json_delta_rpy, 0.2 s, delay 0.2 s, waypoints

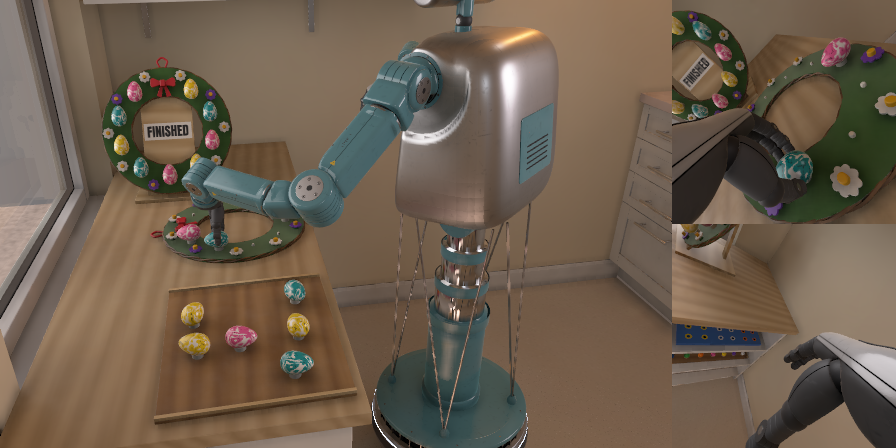R 441 -203 202, 0 0 -100, 100 0 0, 96, tips 15 -12 123, 21 106 124, 4 106 125. L 438 467 51, 1 0 -100, -77 63 0, 32, tips 16 -21 124, 25 -69 125, 7 -68 125. Base. Camera -621 1267 719, 58 -69 -44, -77 -64 -1

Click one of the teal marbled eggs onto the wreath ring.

{"right": {"position": {"x": 0.8, "y": 0.4, "z": 0.5}, "rotation": {"roll": -0.1, "pitch": 0.1, "yaw": 0.0}}, "left": {"position": {"x": -1.1, "y": -0.3, "z": 0.5}, "rotation": {"roll": -0.1, "pitch": 0.4, "yaw": 0.3}, "grip": 0.18, "thumb": {"thumb_x": 2.8, "thumb_y": -28.6, "thumb_z": -8.7}, "index": {"index_x": -2.3, "index_y": 14.9, "index_z": -4.0}, "middle": {"middle_x": -0.9, "middle_y": 13.1, "middle_z": -4.8}}, "base": {"forward": 0.1, "left": 0.0, "turn_left": 0.0}}
